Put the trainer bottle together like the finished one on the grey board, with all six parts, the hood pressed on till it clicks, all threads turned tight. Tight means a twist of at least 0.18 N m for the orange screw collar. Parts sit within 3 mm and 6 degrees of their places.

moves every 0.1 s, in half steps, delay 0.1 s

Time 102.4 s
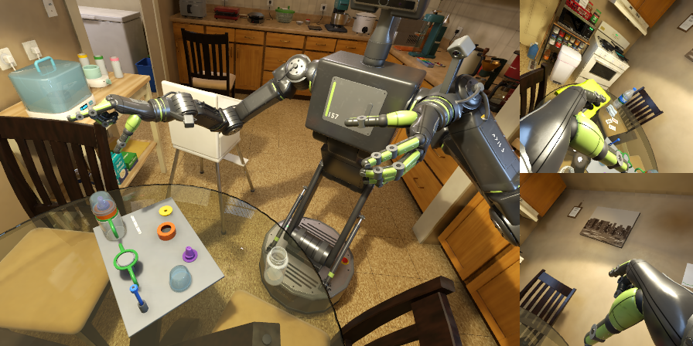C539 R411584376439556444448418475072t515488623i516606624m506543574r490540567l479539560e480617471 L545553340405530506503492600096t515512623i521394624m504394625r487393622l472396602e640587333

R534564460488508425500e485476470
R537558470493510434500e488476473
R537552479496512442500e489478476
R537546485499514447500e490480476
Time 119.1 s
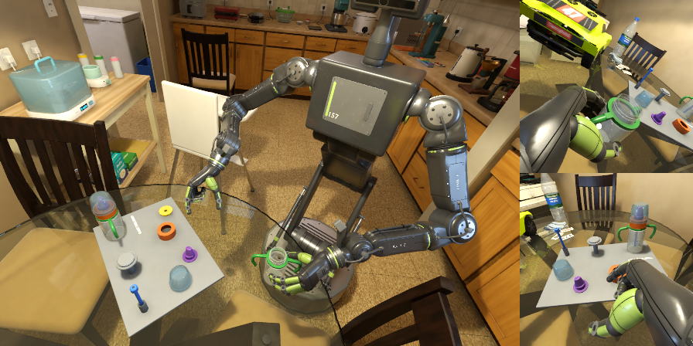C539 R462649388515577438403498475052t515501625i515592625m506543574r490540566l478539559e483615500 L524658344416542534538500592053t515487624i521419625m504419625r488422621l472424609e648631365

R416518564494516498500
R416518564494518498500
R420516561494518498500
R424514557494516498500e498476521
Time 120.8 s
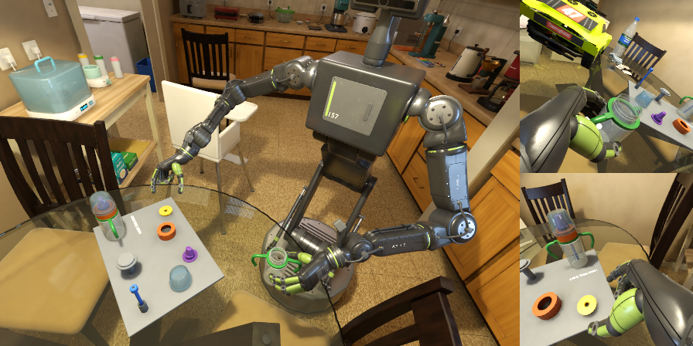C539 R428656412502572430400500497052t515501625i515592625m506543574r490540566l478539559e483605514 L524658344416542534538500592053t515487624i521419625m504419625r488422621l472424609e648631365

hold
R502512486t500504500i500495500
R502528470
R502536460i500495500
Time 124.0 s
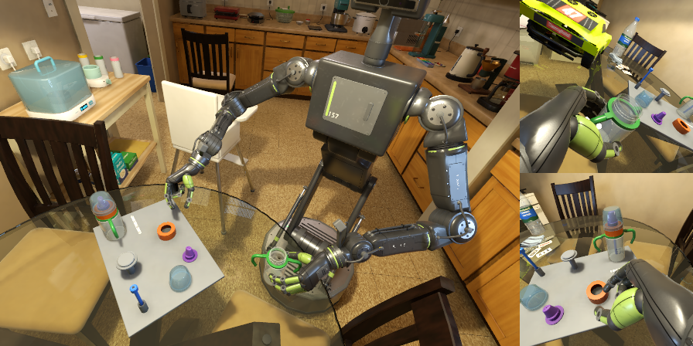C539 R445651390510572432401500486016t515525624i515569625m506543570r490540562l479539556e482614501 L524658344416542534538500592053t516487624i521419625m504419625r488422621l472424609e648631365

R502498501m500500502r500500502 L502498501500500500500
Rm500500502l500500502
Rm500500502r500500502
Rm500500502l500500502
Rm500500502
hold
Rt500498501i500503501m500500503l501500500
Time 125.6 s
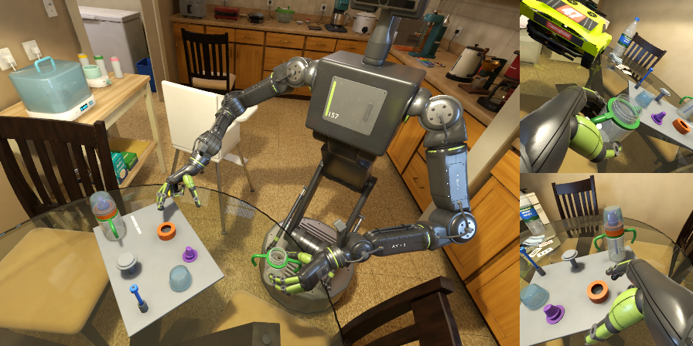C539 R445651390510572432401500485096t515488623i523605624m506604625r490540566l479539559e482614501 L524658344416542534538500592053t515487624i521419625m504419625r488422621l472424609e648631365

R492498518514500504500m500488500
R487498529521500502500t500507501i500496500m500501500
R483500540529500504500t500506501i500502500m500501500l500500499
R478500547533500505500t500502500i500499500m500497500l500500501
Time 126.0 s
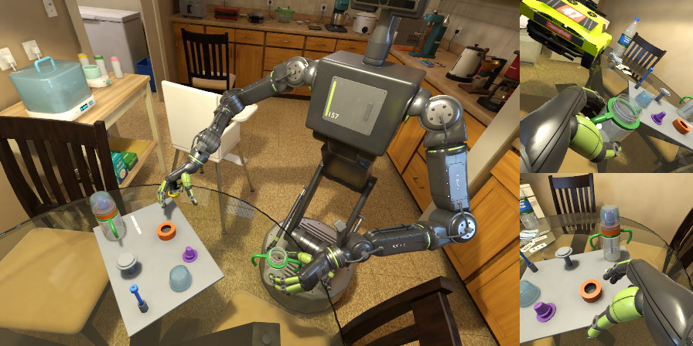C539 R443651394509578438401500485082t515496624i524593626m506595625r490540566l479539559e480611502 L524658344416542534538500592053t515487624i521419625m504419625r488422621l472424609e648631365

R478500547534500506500t500496500i500499500m500498500l500500501
R478500547534500506500t500499500i500496500m500497500r500500499l500500499
R480502548534500506500t500502500i500499500m500498500r500500501l500499500
R480502548534500506500t500502500l500499500
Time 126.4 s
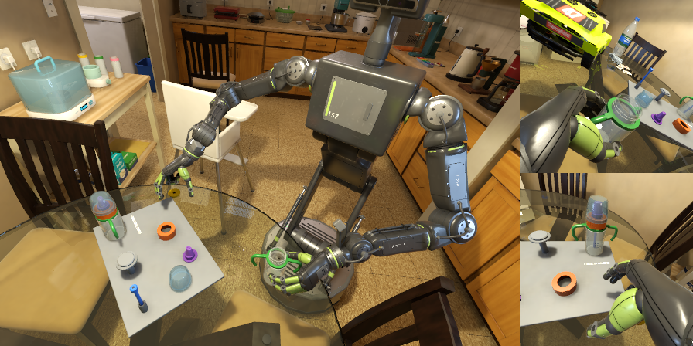C539 R438652405506592460401500486082t515496625i524593626m506594626r490540565l479539560e476604503 L524658344416542534538500592053t515487624i521419625m504419625r488422621l472424609e648631365

R477502549534502506500t500500499l500500501
R479502545533502505500t500500499
R479502543533500505500t500502500
R482500536526500505500t500499500i500501500m500499500
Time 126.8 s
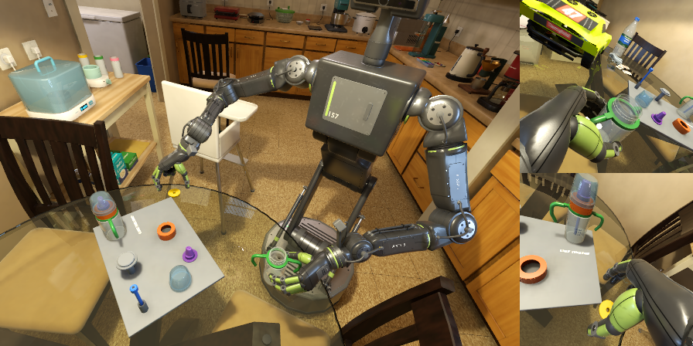C539 R433653416502599485401500487078t515499625i524592626m506592626r490540566l479539560e474600502 L524658344416542534538500592053t515487624i521419625m504419625r488422621l472424609e648631365

R489500526518500503500t500504501i500498500m500497500r500500499l500500499
R496500516512500503500t500499500i500501500m501500500
Rt500504500i500499500m500498500
Rt500508500i500497500m500497499r500500497l501500498
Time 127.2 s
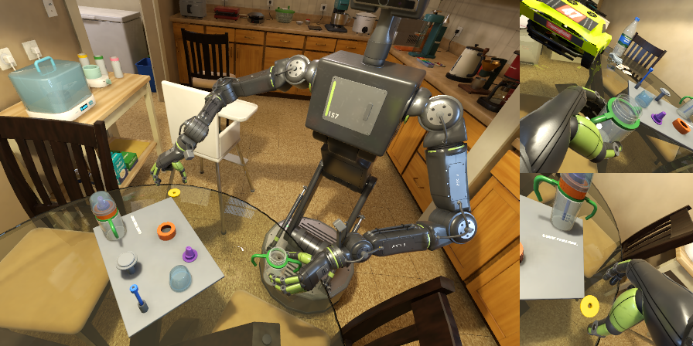C539 R430654423500600500401500487074t515501625i524591626m506590626r491540566l479539559e474599501 L524658344416542534538500592053t515487624i521419625m504419625r488422621l472424609e648631365

Rt500511500i499495500m500495499l501500497
Rt500498499i500500499m500498500r500500501l500500501
R502510501t500500499i500497499m500497500
R502526501t500497500i500501500m500500501
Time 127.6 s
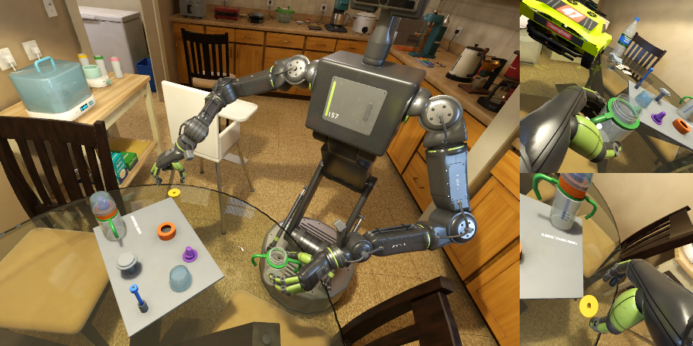C539 R430654423500600500401500487063t515509625i523588626m506587625r491540564l479539557e474600501 L524658344416542534538500592053t515487624i521419625m504419625r488422621l472424609e648631365

R504542502t500505500i500498500m500497500r499500500
R504552502499500502500t500501500i500498500m500499500r499500500
R504546502t500505500i500495500m500497500r500500499l500500499
R504532502499500502500t500499500i500498500m500499500r500501500l501500500
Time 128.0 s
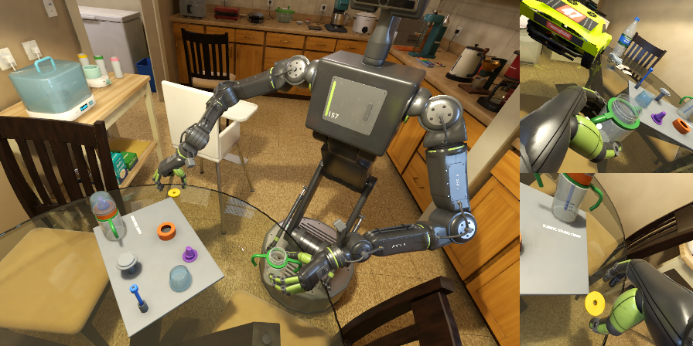C539 R429663423499600500401499487062t515508625i524587625m506585625r490540566l478539560e475603500 L524658344416542534538500592053t515487624i521419625m504419625r488422621l472424609e648631365

R502520501t500503500i500498500m500498500
R502510501t499500500i501500500m500501500r500500501
Ri501500500
R502500501t500499500i500501500
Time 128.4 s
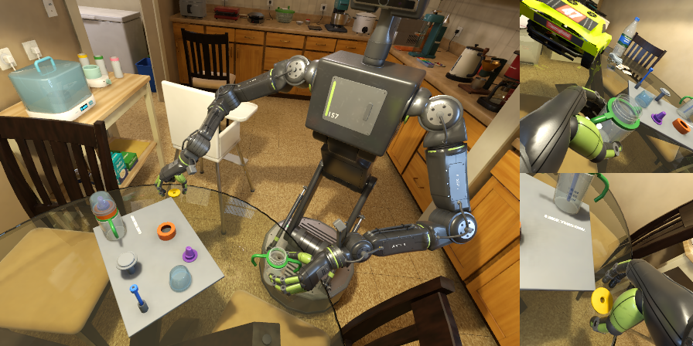C539 R429669424499600500401499487059t515510625i524584625m506583625r490540566l479539559e476606500 L524658344416542534538500592053t515487624i521419625m504419625r488422621l472424609e648631365

Ri499500500
hold
Rt500501500i500497500m500498500
Rt500511500i500488500m500488500e497494501
R504498500499498502500i500488500
Rt500511500i500489500m500488500
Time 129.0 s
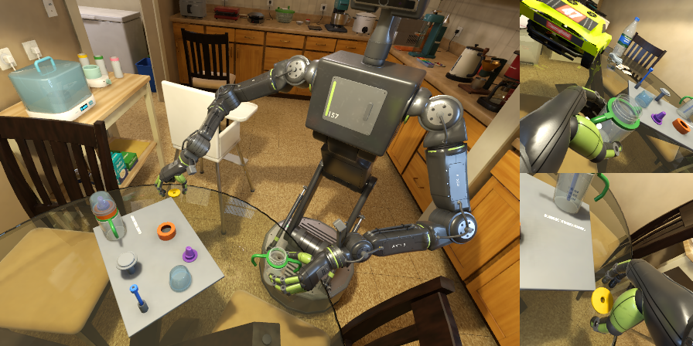C539 R429669424499600500401499487055t515511625i524581625m506581625r490540566l479539560e476605500 L524658344416542534538500592053t515487624i521419625m504419625r488422621l472424609e648631365

R502500501500498500500t500509500i500495500m500495500
R499500502t500501500i500500499m500500499
Rt501506499i500498500m500498499r500500498l500500499
Rt501511497i499496499m500496498r500500497l500500497
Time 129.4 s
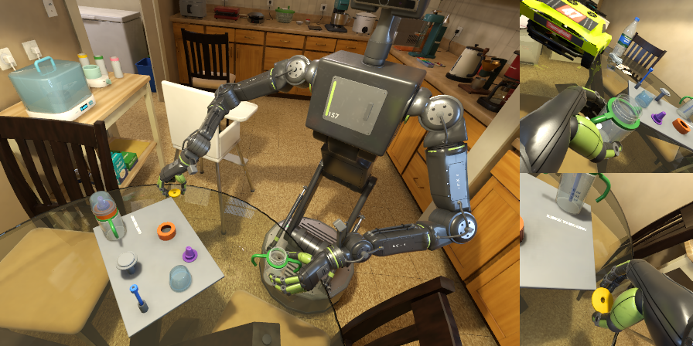C539 R430669424499600500401499485040t515517625i524572625m506572626r490540566l479539560e476605500 L524658344416542534538500592053t515487624i521419625m504419625r488422621l472424609e648631365

Rt501513498m500495499
Rt500513498i499493499m500493499r500500497l501500497
R503482499r500500497l501501497
R505460498
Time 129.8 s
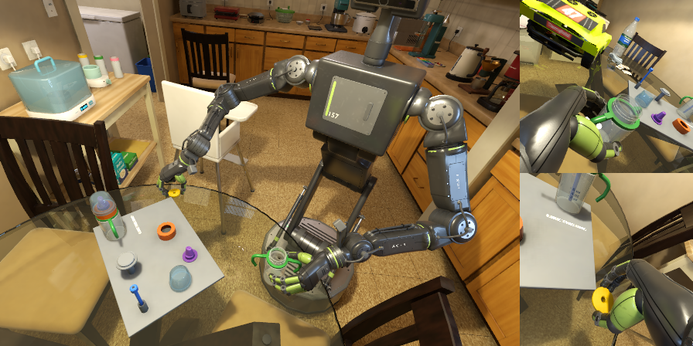C539 R430669424499600500401499485039t515519624i523572625m506572625r490540563l479539557e476605500 L524658344416542534538500592053t515487624i521419625m504419625r488422621l472424609e648631365

R523444482499494502500r500500497l500500498
R548442459499486502500r500500497l500500498
R564446447500482500500
R571448441500482500500
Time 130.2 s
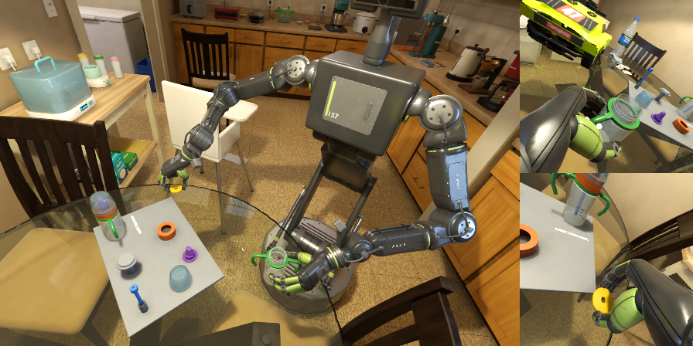C539 R435659419498600499402498481038t515518624i523571625m506572626r490540559l479539554e475603500 L524658344416542534538500592053t515487624i521419625m504419625r488422621l472424609e648631365

R572450439502482501500t501513498r500501498l500501499
R572452439500480500500e494512454
R574454438500480500500e493512449
R574458438500480500500r499501499l500501499
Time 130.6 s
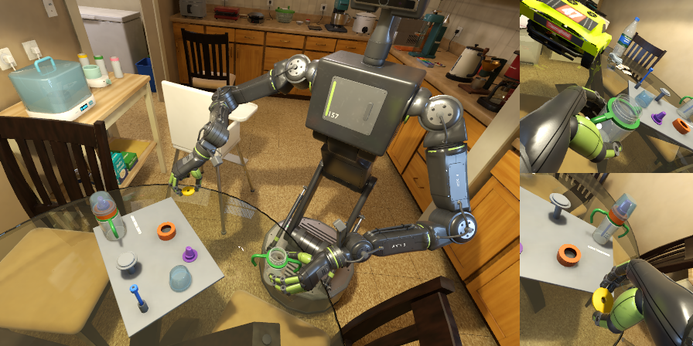C539 R450649406498600499406498467038t515518624i523571625m506572626r490541557l479540552e474606491 L524658344416542534538500592053t515487624i521419625m504419625r488422621l472424609e648631365

R575462436500480500500 Lt501474495i499515498m501508499r500503500
R575464436500482500500
R578468435500482500500r500502499
R575470436500480500500
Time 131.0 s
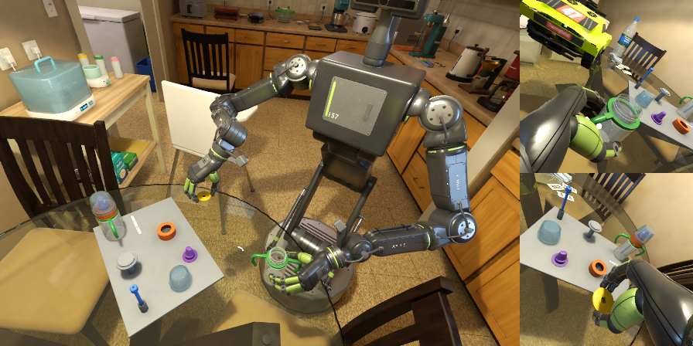C539 R466641391498600499412498453038t515518624i523571625m506572626r490541556l478541551e474610477 L524658344416542534538500592053t516487624i521419625m505419625r488422621l472424609e648631365

R578472435500480500500e511504422
R576474434498482499500
R578476433498480499500
R578480435500480500500
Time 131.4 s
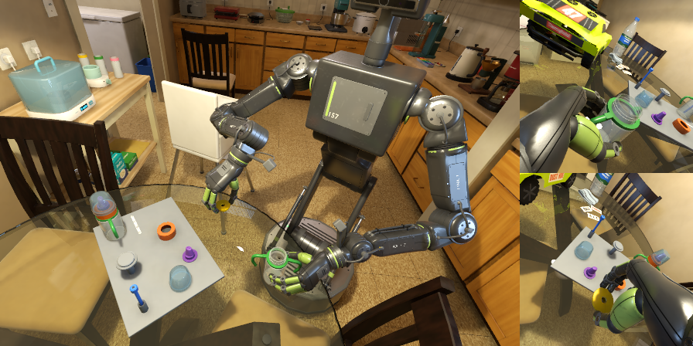C539 R483635376498600499419498441038t515518624i523571625m506572626r490543556l478541551e477612459 L524658344416542534538500592053t516487624i521419625m505419625r488422622l472424609e648631365

R578486435500482500500
R578492433500482500500
R578498433498480499500e536494431
R580502434498480499500e538492436
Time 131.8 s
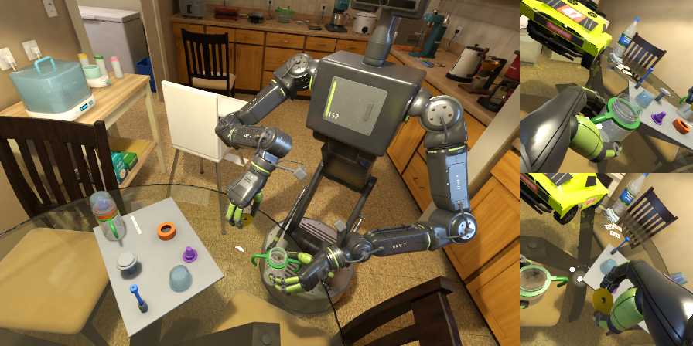C539 R500632361499600499429499430038t515518624i523571625m506572626r490543556l478541551e485612442 L524658344416542534538500592053t516487624i521419625m505419625r488422622l472424609e648631365

R577504437498482499500e541494439
R572504439497482501500
R552516455497486501500
R526528479
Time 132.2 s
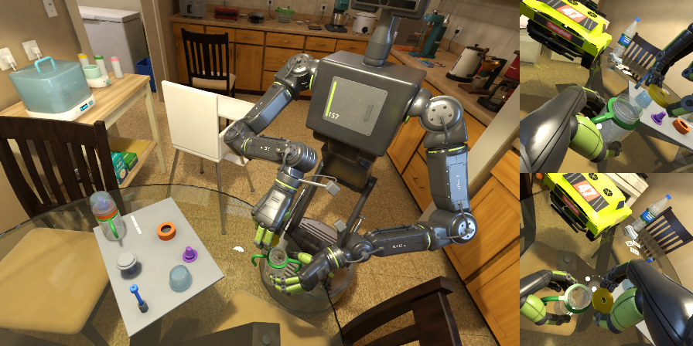C539 R517634347499600499440498420038t515518624i523571625m506572626r490543556l478541551e494611429 L524658344416542534538500592053t516487624i521419625m505419625r488422622l472424609e648631365

R508524497
R501508503
hold
hold
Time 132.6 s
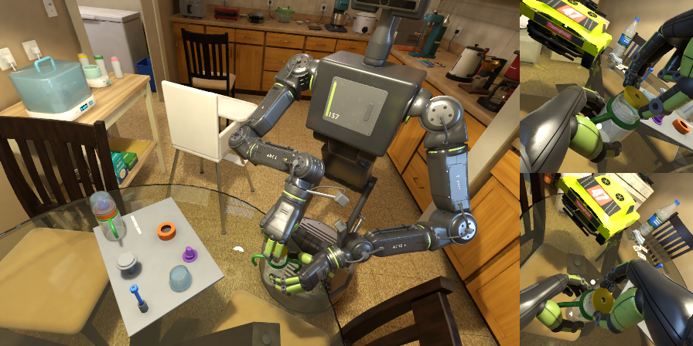C539 R521638343499600498442498419038t515518624i523571625m506572626r490543556l478541551e497612427 L524658344416542534538500592053t516487624i521419625m505419625r488422622l472424609e648631365

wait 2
R498498504
R498498506
R498498506
hold
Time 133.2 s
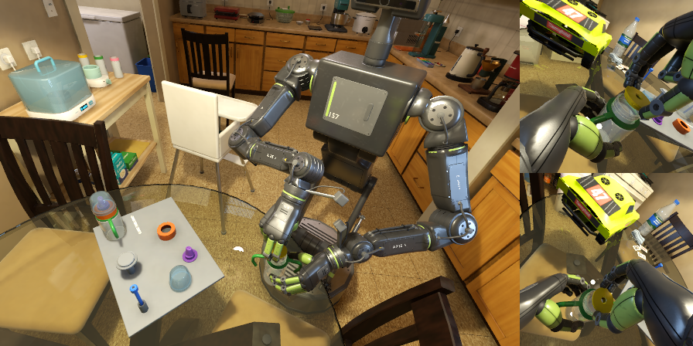C539 R521638344499600498442498419038t515518624i523571625m506572626r490543556l478541551e496612428 L524658344416542534538500592053t516487624i521419625m505419625r488422622l472424609e648631365

hold
R499498502502498501500
R502500501
R503500499503500503500
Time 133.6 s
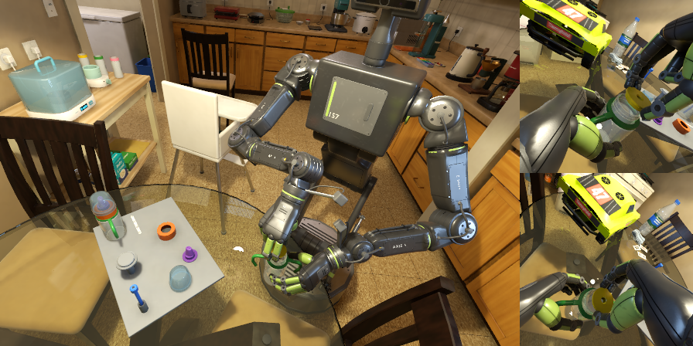C539 R520638344498600499442498418038t515518624i523571625m506572626r490543556l478541551e496612428 L524658344416542534538500592053t516487624i521419625m505419625r488422622l472424609e648631365

R503502499504500506500
R502502501505500504500t502513498m499493498 Lt499474495
R502504501
R500504500
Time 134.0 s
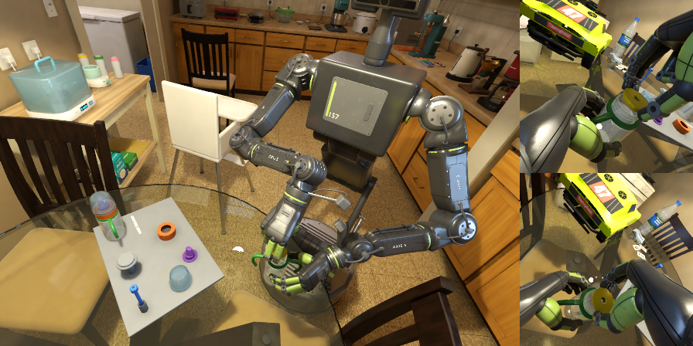C539 R521639344496600502442499418038t515518624i523571625m506572626r490543556l478541551e497612426 L524658344416542534538500592053t516487624i521419625m505419625r488422622l472424609e648631365

R499502502499500502500t501509499i500496499m500495498
R500502504
Rt500509499
R499502502
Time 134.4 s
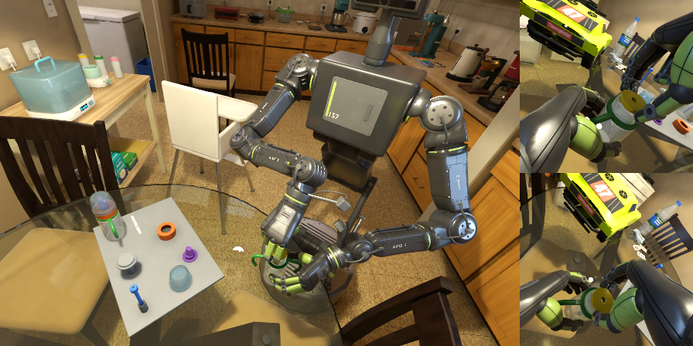C539 R521640344495600502442499418039t516518625i524571625m506571625r490543556l478541551e498612426 L524658344416542535538500592053t516487624i521419625m505419625r488422622l472424609e648631365

R499504502
R499504502
R499504502
R501506503
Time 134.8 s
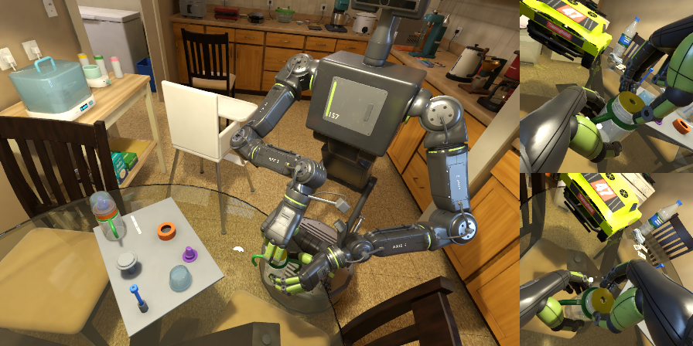C539 R521641343495600502443498418039t515518625i524571625m506571625r490543556l478541551e498612426 L524658344416542534538500592053t516487624i521419625m505419625r488422622l472424609e648631365

hold
hold
R499498502t500508499m500497499
Rt500503500i500499500m500499500
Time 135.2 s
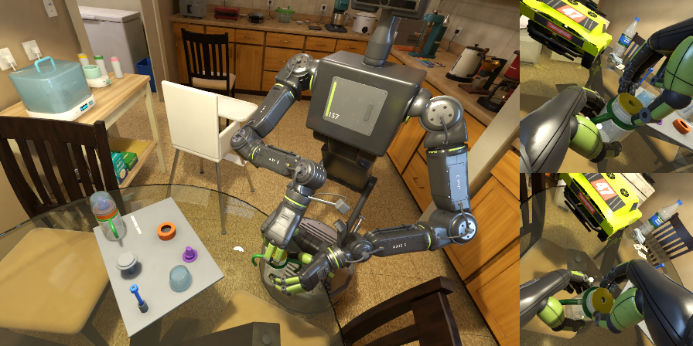C539 R521642343495600502442498418039t515518625i524571625m506571625r490543556l478541551e498613426 L524658344416542534538500592053t515487624i521419625m505419625r488422622l472424609e648631365

Rt500499500i500501500m500501500
R501494503t500497500i500503500m500503500
R501474503t500495500i500505500m500505500 L499500502
R495454502499502497500t500492500i500511500m500510500r500498504l500499501
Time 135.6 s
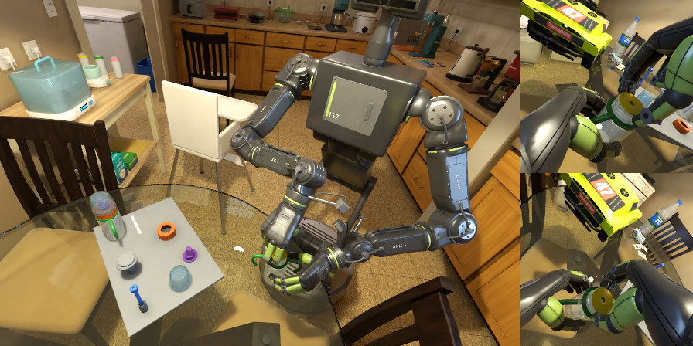C539 R521641344495600502442499418043t515516625i524573625m506573625r490543556l478541551e498613426 L524658344416542534538500592053t516487624i521419625m505419625r488422622l472424609e648631365

R470452500491506492500t500496500i500508500m500508500r500499504l501498505 L499502502
R440462498481512488500r500498507l500499504
R420480499477516484500l500499503e459504546
R413494500476516481500r500500504l500500502
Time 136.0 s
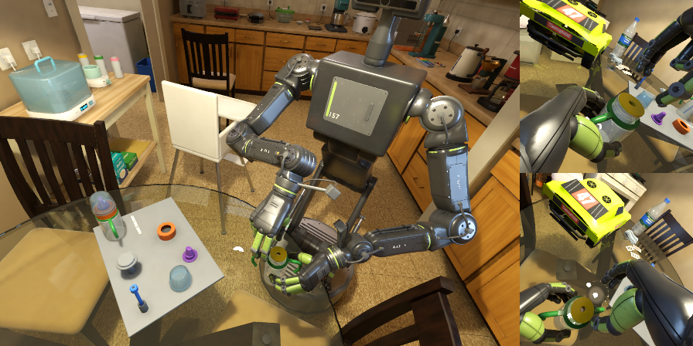C539 R512632342502600492437495422057t515511625i524582625m506582625r490541561l478540555e494611428 L524658344416542534538500592053t516487624i521419625m505419625r488422622l472424609e648631365

R411502499476516481500r500500502
R412502497473518482500r500500502l501500502
R412502497473518482500
R414502498473518482500r500500502l500500502
